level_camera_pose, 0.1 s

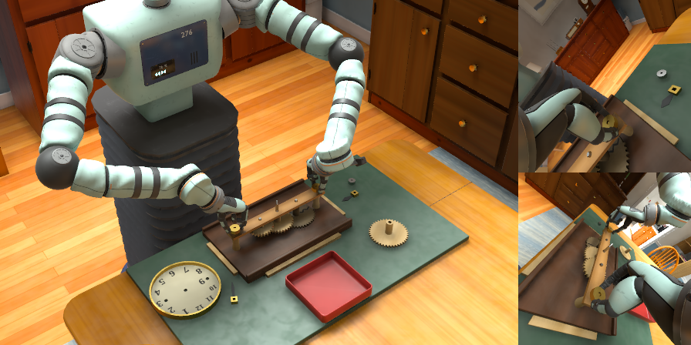R -96 1161 1206, 0 100 0, 96 0 29, 10, tips 12 23 104, 14 55 105, 5 38 53. L 114 1162 1355, 0 100 0, 45 0 -89, 12, tips 12 -23 104, 13 -56 105, 5 -38 52. Base. Camera 1264, -2 63 77, 100 3 0
R476790551500600500596500529010t500500500i500500500m500500500 L528791589500600500545500411012t500500500i500500500m500500500 B500500500

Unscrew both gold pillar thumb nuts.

R476790551500600500585500552000t503519494i502481493 L528791589500600499566499425000t502492498i501507498
